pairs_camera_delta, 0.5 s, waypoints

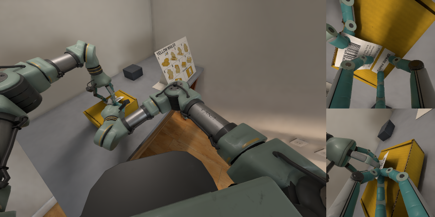R -248 -25 560, -29 -50 82, 20 80 56, 0, tips 0 -8 146, 6 4 146, -5 4 145. L -304 -63 621, 8 72 69, -91 34 -24, 40, tips 0 29 146, 24 -13 146, -24 -14 146. Base. Camera 504, 0 -68 -73

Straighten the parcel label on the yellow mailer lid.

R: position x=+0 y=-1 z=+0 rotation rx=+0.1 ry=+0.1 rz=+0.1 grip=+20 thumb thumb_x=+0 thumb_y=-12 thumb_z=+0 index index_x=+10 index_y=+6 index_z=+0 middle middle_x=-12 middle_y=+6 middle_z=+1 | L: position x=+1 y=+4 z=+3 rotation rx=-0.3 ry=+0.1 rz=+0.1 grip=+3 thumb thumb_x=+0 thumb_y=-1 thumb_z=+0 index index_x=+3 index_y=-2 index_z=+1 middle middle_x=+0 middle_y=+0 middle_z=+1 | base forward=+0 left=+0 turn_left=+0.0
